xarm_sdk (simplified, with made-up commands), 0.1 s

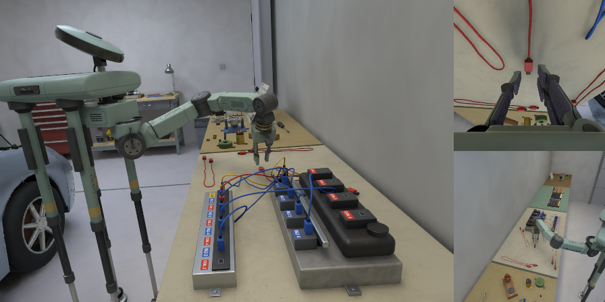R 757 109 65, -15 31 -94, -90 -44 0, 31. Base. Camera 977 -1020 447, -29 91 -29, 96 28 -8
arm.set_servo_cartesian([757.1, 108.5, 64.7, -180.0, 20.3, -63.6])
arm.set_gripper_position(219)
base.move(0.0, 0.0, 0.0)

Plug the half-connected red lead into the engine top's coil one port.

arm.set_servo_cartesian([758.0, 108.8, 54.7, -180.0, 20.3, -64.1])
base.move(0.1, 0.0, 0.0)
